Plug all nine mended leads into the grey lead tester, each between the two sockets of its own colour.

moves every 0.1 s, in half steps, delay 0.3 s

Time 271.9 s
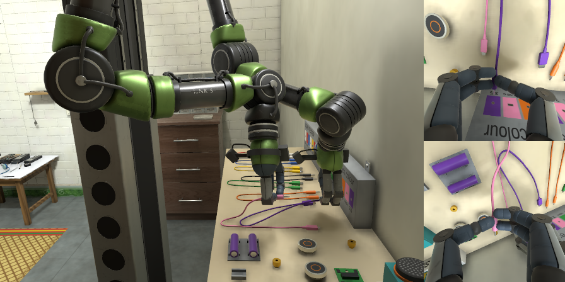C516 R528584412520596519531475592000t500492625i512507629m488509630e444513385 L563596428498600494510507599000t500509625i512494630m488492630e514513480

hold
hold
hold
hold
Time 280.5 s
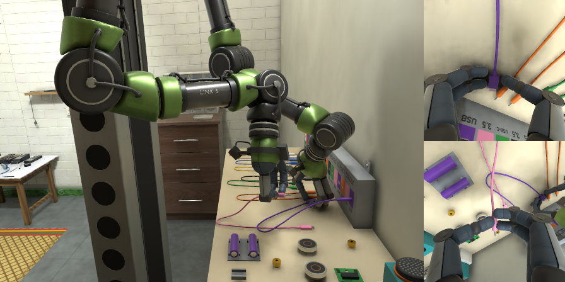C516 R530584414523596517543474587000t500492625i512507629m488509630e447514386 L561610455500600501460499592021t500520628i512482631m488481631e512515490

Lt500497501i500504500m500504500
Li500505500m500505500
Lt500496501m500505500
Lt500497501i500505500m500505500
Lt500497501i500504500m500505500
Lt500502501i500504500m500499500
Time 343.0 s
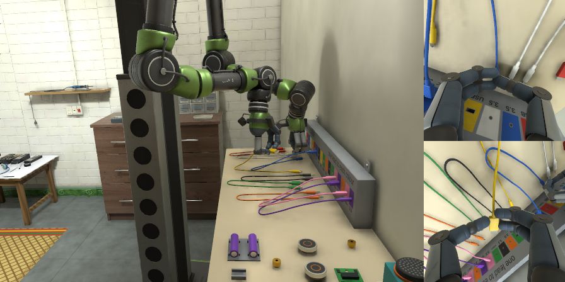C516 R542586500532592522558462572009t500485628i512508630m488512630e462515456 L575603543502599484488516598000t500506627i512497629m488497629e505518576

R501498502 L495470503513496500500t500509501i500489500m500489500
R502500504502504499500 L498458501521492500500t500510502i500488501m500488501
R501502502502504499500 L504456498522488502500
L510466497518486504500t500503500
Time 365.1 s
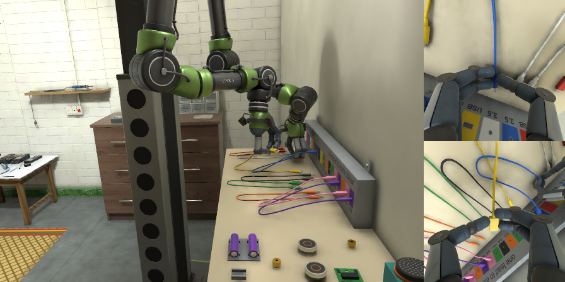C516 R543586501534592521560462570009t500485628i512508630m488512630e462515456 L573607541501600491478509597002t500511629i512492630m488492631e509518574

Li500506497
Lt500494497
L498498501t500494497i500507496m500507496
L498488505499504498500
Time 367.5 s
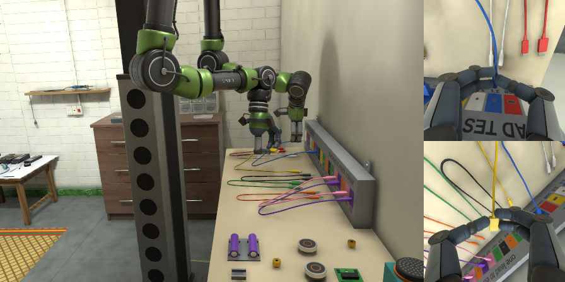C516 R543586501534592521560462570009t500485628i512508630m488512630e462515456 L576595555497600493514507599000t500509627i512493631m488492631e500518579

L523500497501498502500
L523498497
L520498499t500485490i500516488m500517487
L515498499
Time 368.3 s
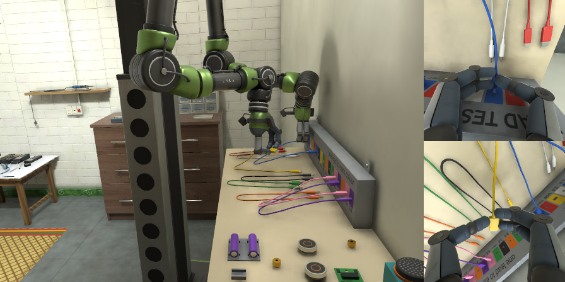C516 R543586501534592521560462570009t500485628i512508630m488512630e462515456 L581595555495600494513507599000t500509627i512493631m488492631e505518576

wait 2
L506498499
L508498498
L514496497
L519496497
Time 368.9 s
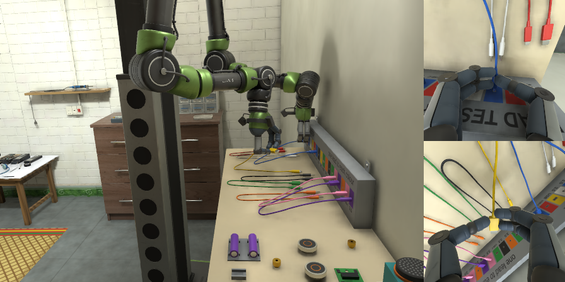C516 R543586501534592521560462570009t500485628i512508630m488512630e462515456 L582595555495600494513507599000t500509627i512493631m488492631e506518576

L525496496500502500500i500519485m500520484
L528496494499504498500
L530496493499504498500
L530496493
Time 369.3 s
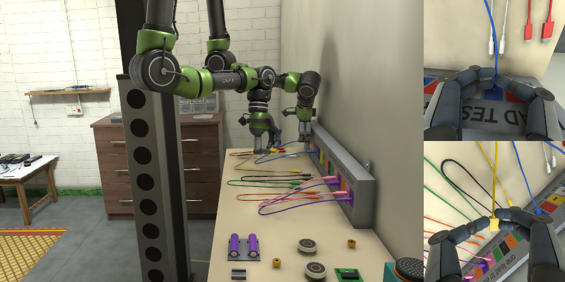C516 R543586501534592521560462570009t500485628i512508630m488512630e462515456 L583595555495600494512507599000t500509627i512493631m488492631e507518575

Lt500481484i500517487m500518487
L529496496
hold
L528496497
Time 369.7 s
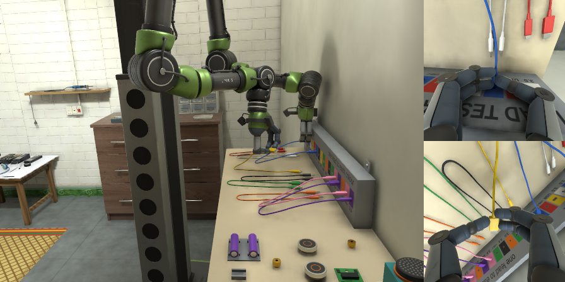C516 R542586501534592521560461570009t500485628i512508630m488512630e462515456 L584595555495600494515507599000t500509627i512493631m488492631e509518575

L523496497
L520498496
hold
L520498496
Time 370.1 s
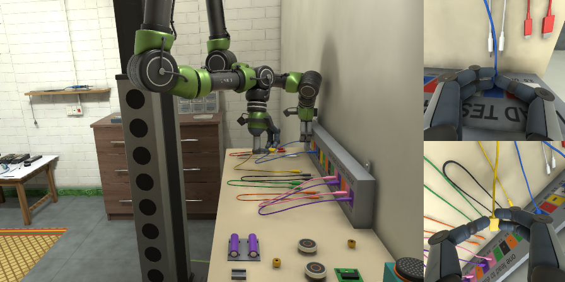C516 R542586501534592521560461570009t500485628i512508630m488512630e462515456 L584595555495600494515507599000t500509627i512493631m488492631e509518575

hold
hold
Lt500490493i500510494m500510494
Lt500499500i500501500m500501500
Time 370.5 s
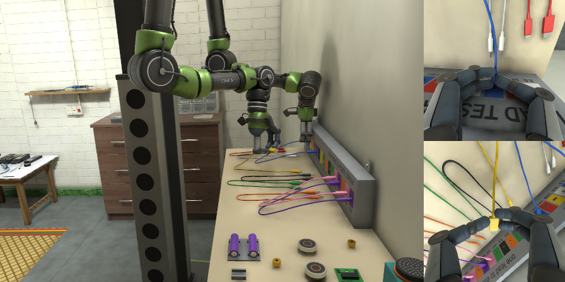C516 R542586501534592521560461570009t500485628i512508630m488512630e462515456 L584595555496600494515507599000t500509627i512493631m488492631e508518575

Lt500502500i500499500m500499500
L520498496t500503500i500497500m500497500
Lt500504500i500496499m500496499
Lt500504501i500496500
Lt500503500i500496500m500497500
Lt500499500i500496501
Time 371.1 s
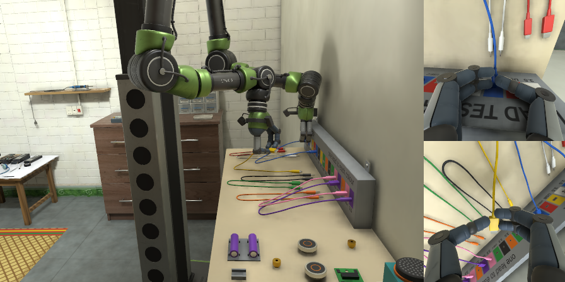C516 R542586501534592521560461570009t500485628i512508630m488512630e462515456 L584595555496600494515507599002t500510627i512492631m488490631e508518575

L512496493t500499500i500496501m500498501
L502494495i500495502
L494490497i500498501
L492484497i500501500m500498500
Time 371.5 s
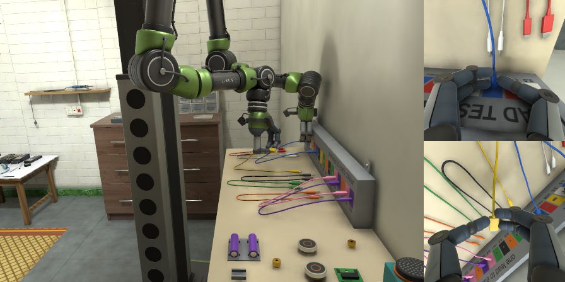C516 R542586501534592521560461570009t500485628i512508630m488512630e462515456 L584595555496600494515507599008t500513627i512489630m488487631e508518575

L488478499
L487470500
R496496500 L480464497500502500500
R493494499500502500500 L475458491500504500500t500501501i500498500
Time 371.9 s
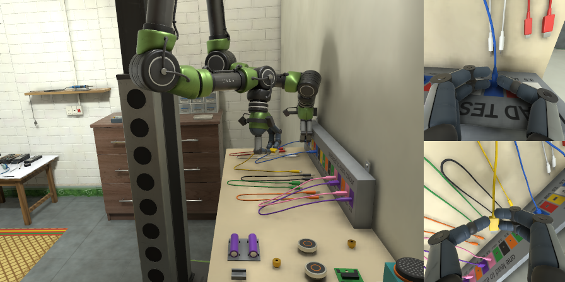C516 R543586501534592521560462570009t500485628i512508630m488512630e462515456 L584595555496600493515507599009t500513627i512486631m488486631e507518576

R488490495502506499500 L468458474499508498500t500502502
R484490491502508499500 L461458453498512496500
R479492486504512498500 L455468424499516494500t500502501
R475496482503514496500 L453478398499518494500
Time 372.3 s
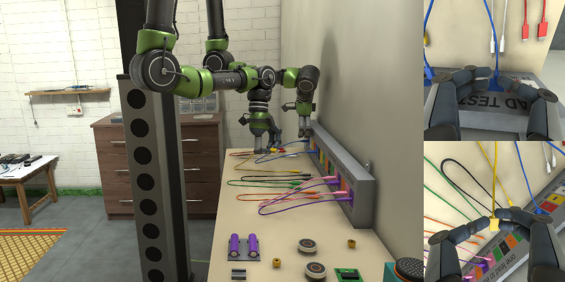C516 R543585500534592521560462570009t500485628i512508630m488512630e462515456 L581589554496600494516507598010t500513628i512486631m488485631e504518577

R471498479503516496500 L454494379499518494500
R470498477504518498500 L454506370498516496500
R472502476502518499500 L455522377501512497500
R476504476502516499500 L460536390502508499500
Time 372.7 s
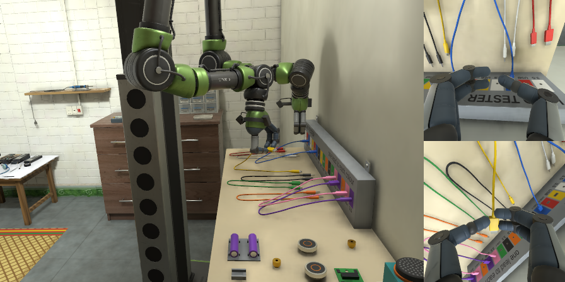C516 R540584499536591521563460566009t500485628i512508630m488512630e459514454 L576584544498600494523507597012t500515629i512485631m488485631e502518579

R480508479502514499500 L466544410504504500500
R484510483502510499500 L472546429505500502500
R487512489502508499500 L476542447505498502500
R491510491502506499500 L483534464504496500500
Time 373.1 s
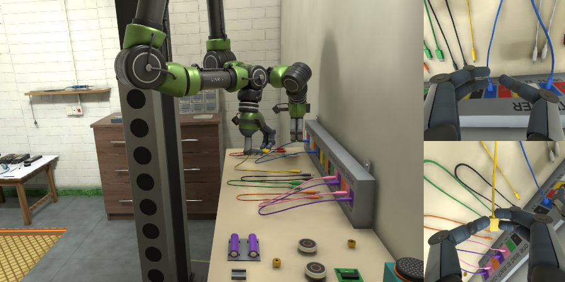C516 R536585495539590518569459559009t500485628i512508630m488512630e454512451 L570587525500600494530505595013t500515629i512485631m488485631e507518574

R493508495 L489524479
L494514489
L498508496
hold
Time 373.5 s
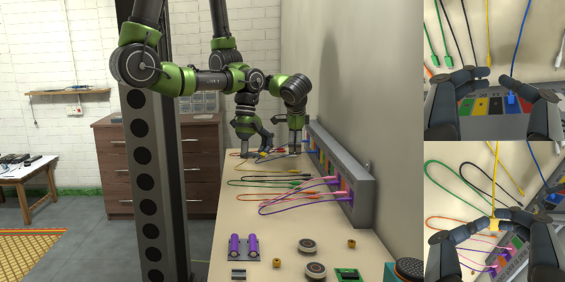C516 R534586492540590517572458555009t500485628i512508630m488512630e451511451 L566594515500600498530502595013t500515629i512485631m488485631e512517567

hold
hold
L496508500501496502500t500502500i500498499m500498499
L492516497501492502500
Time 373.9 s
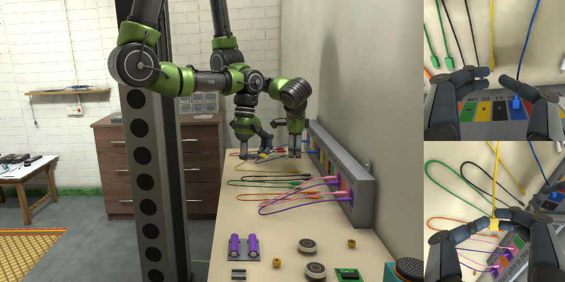C516 R534587492540590517572457555009t500485628i512508630m488512630e451511451 L566596513500600498529502596013t500515629i512485631m488485631e513517566

L488528495500488500500t500502500
L487538493500488500500
L488546495500490500500
L492552497500492500500
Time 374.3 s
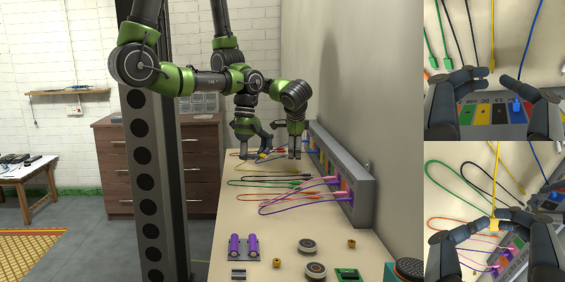C516 R534587492540590517572457555009t500485628i512508630m488512630e451511451 L565598513499600499526502597016t500517629i512484630m488484630e513517564

L496550500
L496544502
L498534501
L498526501
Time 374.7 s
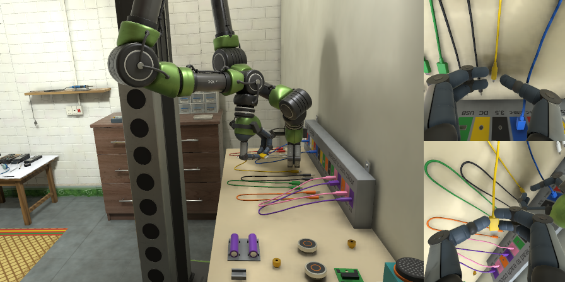C516 R534587492540590517572457555009t500485628i512508630m488512630e451511451 L564604512499600499521501598017t500517629i512483630m488483630e515517562

L498516501
hold
hold
Lt500501502
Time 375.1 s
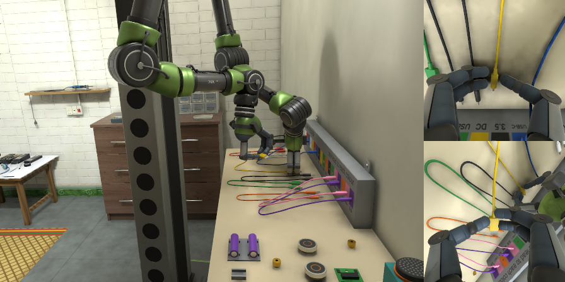C516 R534587492540590517572457555009t500485628i512508630m488512630e451511451 L563610512500600499521501598017t500517629i512483630m488483630e517516559

hold
hold
L498506501496500502500t500497502i500504501m500505501
L498506501494500501500t500497501
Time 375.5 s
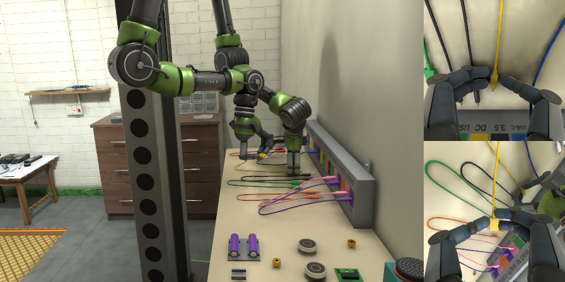C516 R534587492540590517572457555009t500485628i512508630m488512630e451511451 L563610512500600499521501598016t500517628i512483630m488483630e517516559

L498508501486500503500t500496501i500505500m500505500
L499510503478500505500t500497501i500505499m500506499
L499510503472500506500t500497502i500505500m500506500
L499512503470500507500t500500502i500505500m500501500
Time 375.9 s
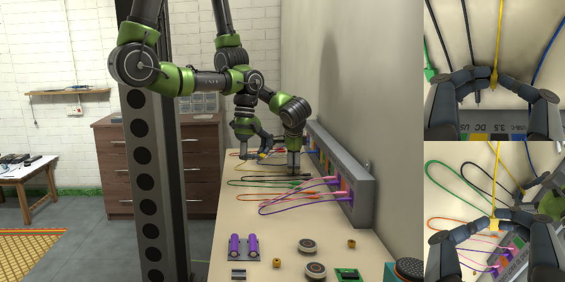C516 R534587492540590517572457555009t500485628i512508630m488512630e451511451 L563610512500600498521503598011t500514628i512486631m488487631e516516560

L498512501476500506500t500498500i500503498m500503498
Lt500490494i500510493m500511493
Lt500483488i500516489m500518489
Lt500482487i500518489m500519488
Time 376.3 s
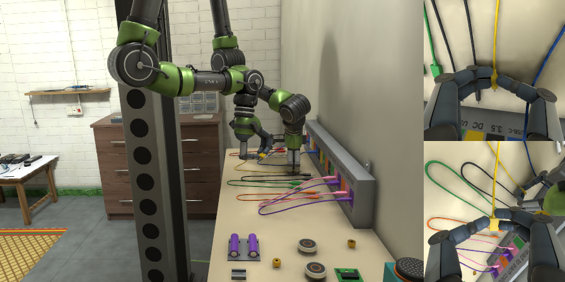C516 R533587492540590517572457555009t500485628i512508630m488512630e451511451 L564610512497599484520516597004t500511627i512490631m488489632e514517565

hold
Lt500484489
hold
L498502501
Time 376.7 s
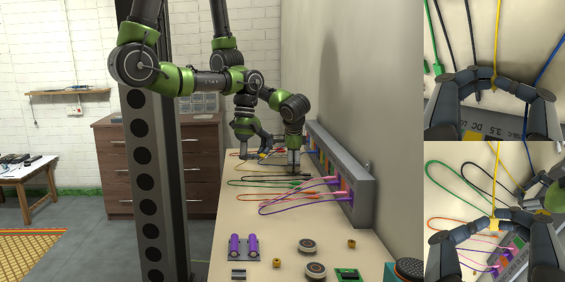C516 R533587492540590517572457555009t500485628i512508630m488512630e451511451 L564611512496598480520521596001t500508624i512491629m488490630e513517567

L498494501
L498486501
L498480501504500500500
L498472501506500499500
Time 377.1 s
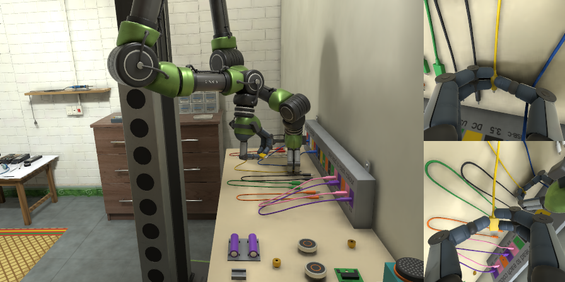C516 R533587492540590517572457555009t500485628i512508630m488512630e451511451 L564611512496598480520521596001t500508624i512491630m488490630e513517567

L497464499508500498500
R501492502500496500500 L498454505507500496500
R504484503500490500500 L498446513
R513474507501480502500 L498430526498500496500
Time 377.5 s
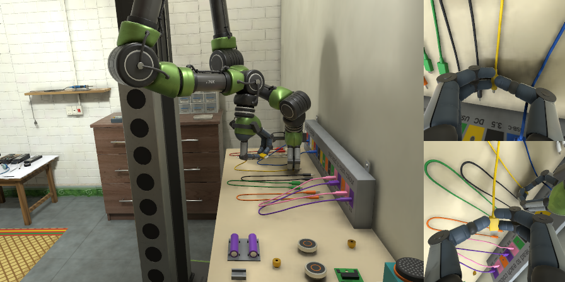C516 R534587492540590517572457555009t500485628i512508630m488512630e451511451 L564607512496598482520519596000t500509625i512493629m488491630e512518568

R520472512500472504500 L497416542
R534474521500464504500 L493402565494500497500
R544482529500458504500 L489394587493500495500
R562490544498452505500 L481400614493500495500
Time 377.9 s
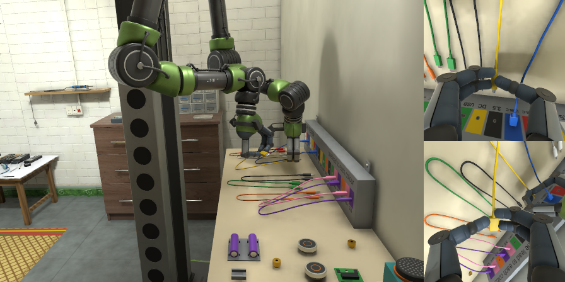C516 R535584493538590521568458560009t500485628i512508630m488512630e451511452 L563597515498599483520517596000t500509625i512493629m488491630e508518573

R576496559497446508500 L471414633493500495500
R591498578496444509500 L460432643495498496500
R601498596494442510500 L451446643497496495500
R605498612489444510500 L449458631500494496500
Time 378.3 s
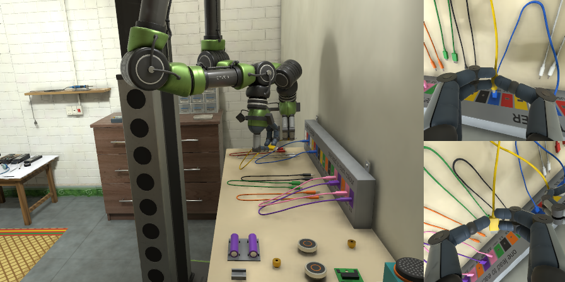C516 R542582497530591528555459573009t500485628i512508630m488512630e456514455 L562583527500598480521520596000t500509625i512493629m488491630e500518582

R601500623486446512500 L448466616503492496500
R590512627480452513500 L453472599505492497500
R578528626475458513500 L457476586508490498500
R559542611473466512500 L464482569508490498500
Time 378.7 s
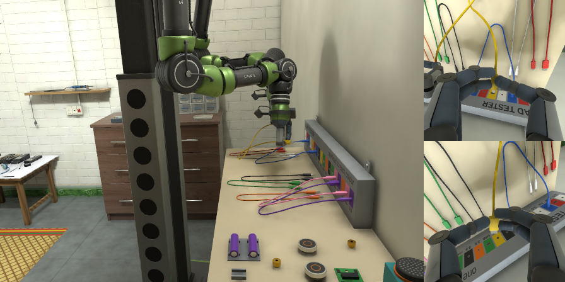C516 R557582512516594532532465588009t500485628i512508630m488512630e476518465 L555575549503597478519521596000t500509625i512493629m488491630e482514594

R542548593472472508500 L472486553509490500500
R529546568476478506500 L479490541509492500500
R520540546480484504500 L485492531508492503500
R513528529485488501500 L488494520507494501500
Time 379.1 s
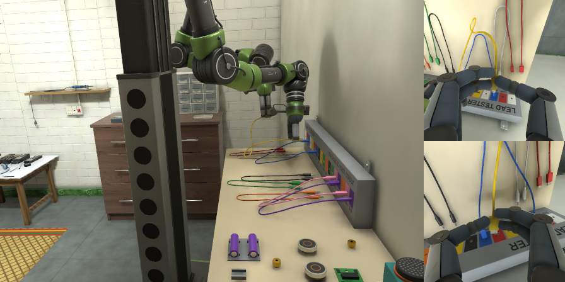C516 R569587531503598521513479597009t500485628i512508630m488512630e500515482 L549571562505598481514518597000t500509625i512493629m488491630e469508597

R509520518489492501500 L491496514505496502500
R509514509493496499500
R511512503
R511508499
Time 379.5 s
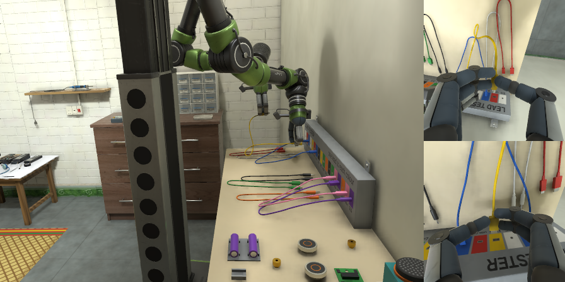C516 R572593539499600510504490599009t500485628i512508630m488512630e512509495 L546570568505599485510514598000t500509625i512493629m488491630e465507597

R510506497
hold
R503502496
hold
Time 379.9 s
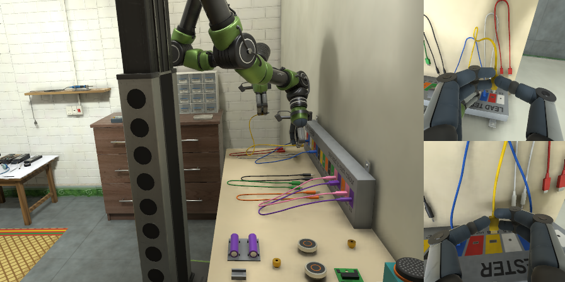C516 R574595540499600507503493600009t500485628i512508630m488512630e516507499 L546570568504599486510513599000t500509625i512493629m488491630e465507596

hold
hold
hold
hold
hold
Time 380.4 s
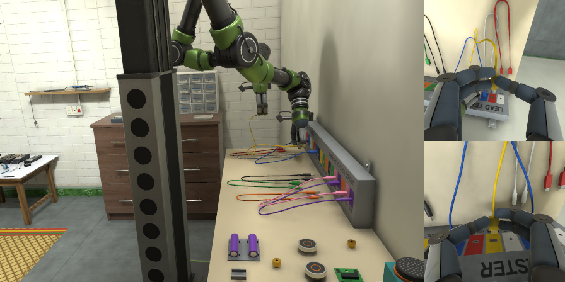C516 R575596540499600507503493600009t500485628i512508630m488512630e517506499 L546570568504599486510513599000t500509625i512493629m488491630e465507596

L496498497
R496498497
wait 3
R505498497
R512498493500498500500
R519498492
R520498494
R520498494
R516498496
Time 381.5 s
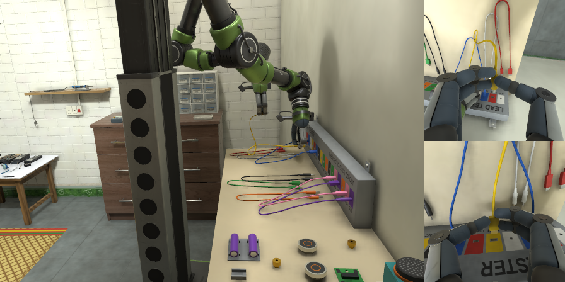C516 R576596539499600507503493600009t500485628i512508630m488512630e517506499 L546570568504599486510513599000t500509625i512493629m488491630e465507597

R512500496
R508500498
hold
hold
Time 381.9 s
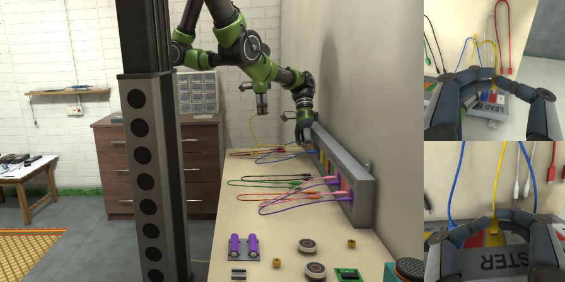C516 R579596539499600507502493600009t500485628i512508630m488512630e519504500 L546570568504599486510513599000t500509625i512493629m488491630e465507597

hold
hold
R499498498t500509495i500492496m500491495
R497498499t500513492i500489494m500488493
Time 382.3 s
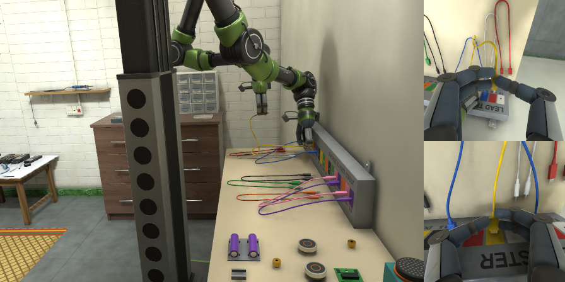C516 R580596538499600507502493600009t500485628i512508630m488512630e521504501 L546570568504599486510513599000t500509625i512493629m488491630e465507597

Rt500513492
R500498500t500513492m500488493
R504498500
R508498498m500487493
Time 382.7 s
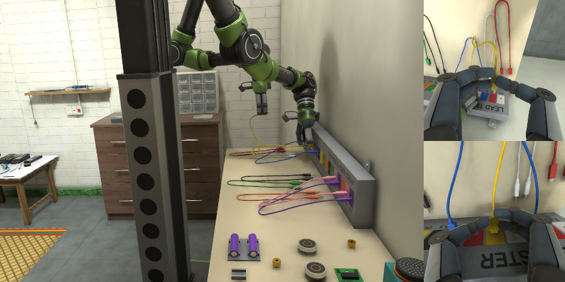C516 R580596538499600507502493600007t500486627i512507630m488512630e520504501 L546570568504599486510513599000t500509625i512493629m488491630e465507597

R514496497
R520498496
R528498497 L501500497
R532498497
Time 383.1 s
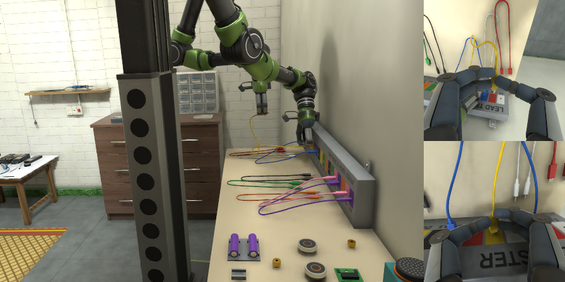C516 R580596539499600507502493600005t500487626i512507630m488512630e521503501 L546570568504599486510513599000t500509625i512493629m488491630e465507597

R535496497
R539496497
hold
R538498496
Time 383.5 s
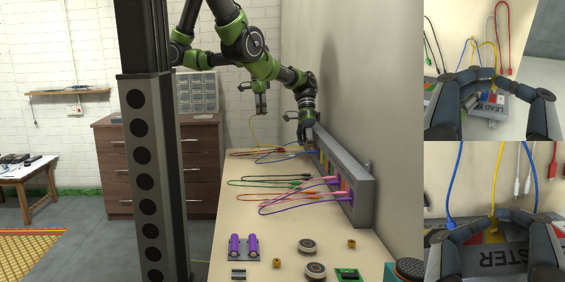C516 R581596539499600507502493600005t500487626i512507630m488512630e522502502 L545570568505599486510513599000t500509625i512493629m488491630e465507597

R537498494
hold
R533498494
R529498496
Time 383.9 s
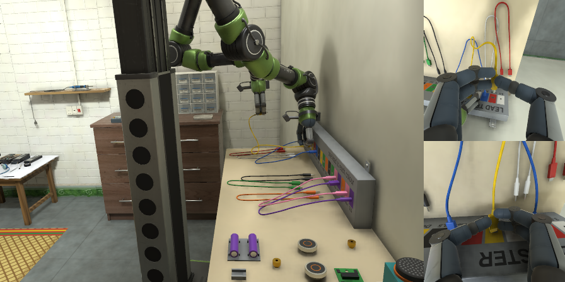C516 R581596539498600507502493600005t500487626i512508630m488512629e524501503 L545570568505599486510513599000t500509625i512493629m488491630e465507597

hold
hold
hold
hold
R512498498t500509495i500491494m500489495
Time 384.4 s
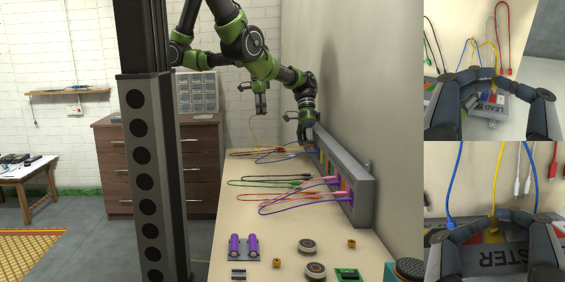C516 R581596539499600507502493600005t500487626i512508630m488512630e523502502 L545570568505599486510513599000t500509625i512493629m488491630e465507596

R497498499t500508496i500492495m500491496
R490498498t500507498i500493496m500492497
R484498499t500506498i500494496
R475496500t500505498m500493497
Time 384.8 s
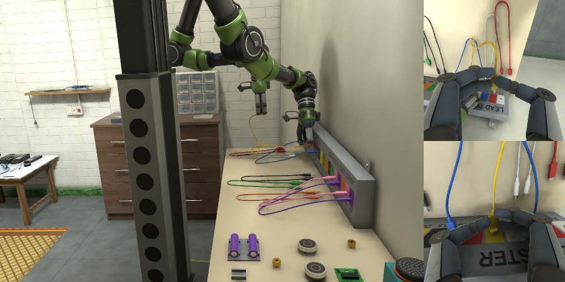C516 R581595539500600507502493600005t500487626i512508630m488512630e523502502 L545570568505599486510513599000t500509625i512493629m488491630e465507597

R467494502
R462494502t500503499i500495497
R462494502m500493495
R469496501
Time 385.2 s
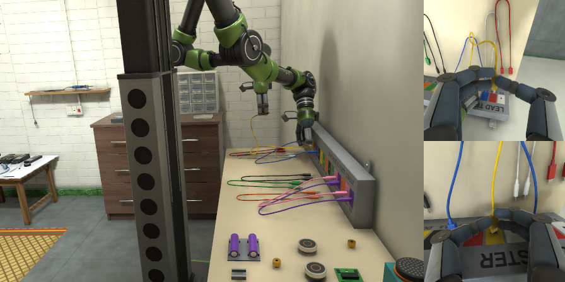C516 R579595539500600508502492600004t500488626i512508630m488512631e519505500 L547570568504599486510513599000t500509625i512493629m488491630e465507597

R473498501
R482498500t500502499
hold
hold
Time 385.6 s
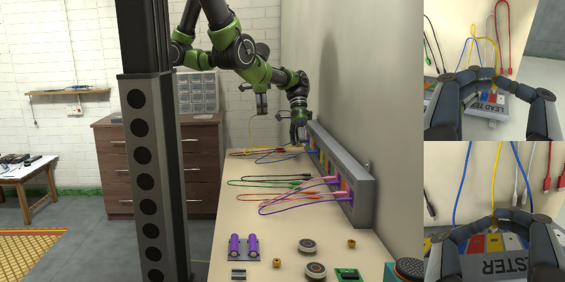C516 R573594539499600507502493600004t500488626i512508630m488512631e515507498 L546570568504599486510513599000t500509625i512493629m488491630e465507597

hold
hold
hold
R497492495502500499500
R495482491504500500500 L497500499
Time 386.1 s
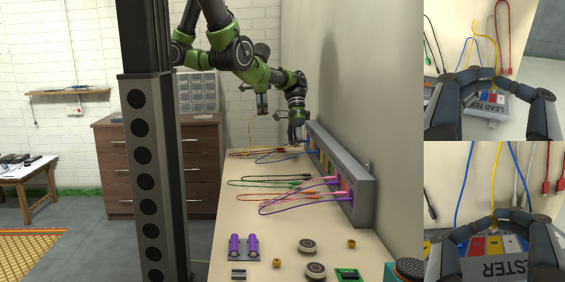C516 R572594539499600507502493600005t500488626i512507630m488511631e513508497 L546570568504599486510513599000t500509625i512493629m488491630e465507597

R491470482507500501500 L495500498500502500500
R483462473512500501500 L495502498501506497500
R462466450516500501500 L495506496501508497500
R439480431520502499500 L497512490504512498500
R414516419522504499500 L502518483506512499500
